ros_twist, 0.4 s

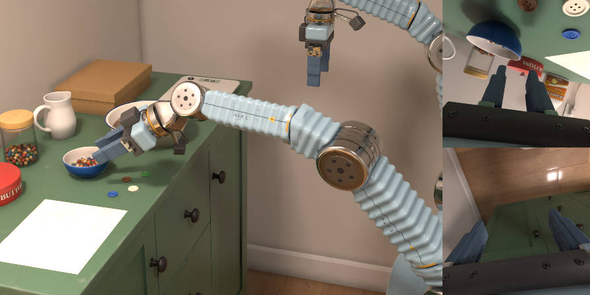R 425 -203 139, 0 0 -100, 0 100 0, 94. L 784 205 79, 84 17 -51, -30 94 -18, 32. Camera 136 1382 717, 29 -85 -43, -95 -31 -1

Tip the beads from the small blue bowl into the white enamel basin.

right_twist: {linear: {x: 0.000, y: 0.000, z: 0.000}, angular: {x: 0.00, y: 0.00, z: 0.00}}
right_gripper: {position: 0.094}
left_twist: {linear: {x: 0.092, y: 0.023, z: -0.071}, angular: {x: 0.02, y: 0.00, z: 0.00}}
left_gripper: {position: 0.032}
